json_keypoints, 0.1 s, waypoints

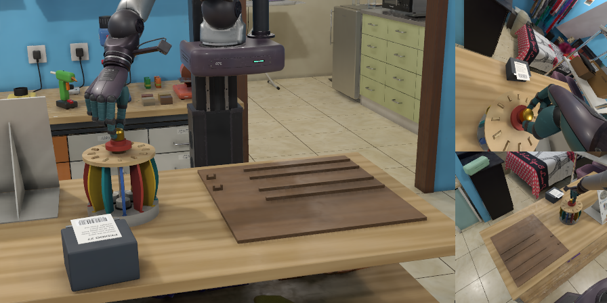R 620 -354 191, 0 0 -100, 87 -49 0, 11, tips 14 28 125, 18 63 125, 7 45 69, -10 41 62, -22 41 57. Base. Camera 1966 -395 561, -93 20 -30, 21 98 -3
{"arm": {"points": [620.1, -353.3, 310.7, 606.5, -346.1, 190.6, 633.7, -361.5, 190.7], "thumb": [14.1, 27.5, 124.9], "index": [18.1, 62.6, 125.2], "middle": [6.6, 44.8, 69.2], "ring": [-9.8, 41.4, 62.2], "little": [-21.7, 40.7, 56.7]}, "base": [0.0, 0.0, 0.000]}

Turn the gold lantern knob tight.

{"arm": {"points": [621.5, -353.4, 311.4, 612.5, -348.3, 191.4, 629.9, -358.1, 191.3], "thumb": [15.0, 27.5, 123.9], "index": [15.2, 63.6, 125.2], "middle": [6.6, 44.7, 68.4], "ring": [-9.9, 41.4, 61.2], "little": [-21.5, 40.7, 56.8]}, "base": [-0.5, 0.5, 0.000]}
